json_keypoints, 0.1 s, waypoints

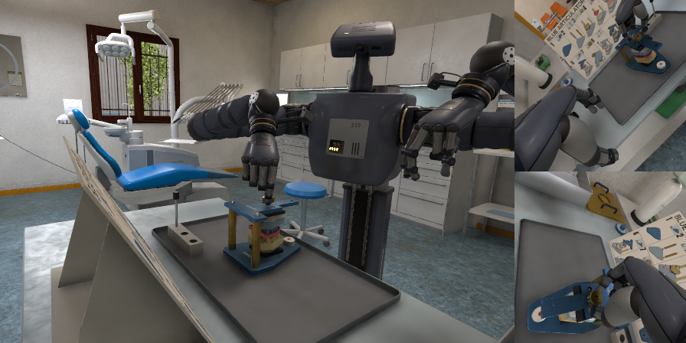R 505 -2 143, 1 1 -100, 79 61 1, 9, tips 16 30 125, 17 63 125, 6 45 70, -10 42 61, -22 41 56. L 390 279 227, 0 0 -100, -87 50 0, 68, tips 15 -5 125, 24 -88 125, 6 -88 126, -10 -40 66, -22 -39 59. Camera 1030 390 330, -76 -61 -20, -63 77 3
{"right": {"points": [504.5, -2.8, 263.2, 493.6, -11.0, 143.1, 516.7, 6.7, 143.4], "thumb": [16.0, 29.7, 124.8], "index": [16.6, 62.9, 125.3], "middle": [6.4, 44.5, 69.9], "ring": [-9.6, 42.4, 61.3], "little": [-21.7, 41.4, 55.5]}, "left": {"points": [389.9, 278.3, 347.1, 351.7, 300.8, 227.2, 427.8, 257.0, 226.9], "thumb": [14.8, -5.0, 124.5], "index": [24.0, -87.7, 125.4], "middle": [6.1, -87.9, 125.6], "ring": [-9.7, -40.1, 65.8], "little": [-21.6, -39.3, 59.3]}}

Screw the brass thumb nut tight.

{"right": {"points": [504.8, -0.8, 264.4, 490.6, -11.6, 144.5, 517.8, 8.9, 144.3], "thumb": [16.5, 24.9, 124.7], "index": [14.1, 68.2, 125.5], "middle": [6.4, 44.5, 69.0], "ring": [-9.6, 42.4, 61.4], "little": [-21.3, 41.5, 54.7]}, "left": {"points": [389.4, 278.6, 347.2, 350.8, 300.2, 227.3, 427.6, 256.8, 227.2], "thumb": [14.9, -4.9, 124.5], "index": [24.0, -87.9, 125.4], "middle": [6.1, -88.8, 125.6], "ring": [-9.7, -40.0, 65.7], "little": [-21.4, -39.3, 58.7]}}
